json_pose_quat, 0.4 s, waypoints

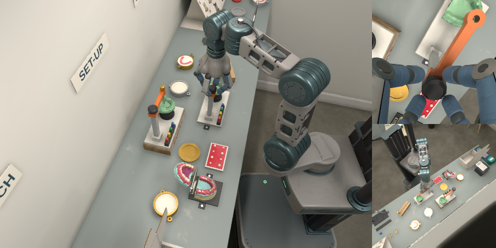R 451 -183 203, 0 0 -100, -88 48 0, 39, tips 0 -29 156, 29 0 157, 0 29 157, -29 0 157. Base. Camera 539 509 947, 1 -58 -82, -100 -1 0
{"arm": {"position": [0.451, -0.183, 0.203], "rotation": [0.002, 0.510, -0.860, -0.001], "gripper": 0.039, "thumb": [0.000, -0.029, 0.156], "index": [0.029, 0.000, 0.157], "middle": [0.000, 0.029, 0.157], "ring": [-0.029, 0.000, 0.157]}, "base": [0.000, 0.000, 0.000]}

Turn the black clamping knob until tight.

{"arm": {"position": [0.451, -0.183, 0.204], "rotation": [0.000, 0.610, -0.792, 0.000], "gripper": 0.047, "thumb": [0.000, -0.032, 0.157], "index": [0.033, 0.000, 0.157], "middle": [0.000, 0.033, 0.157], "ring": [-0.032, 0.000, 0.157]}, "base": [0.000, 0.000, -0.001]}
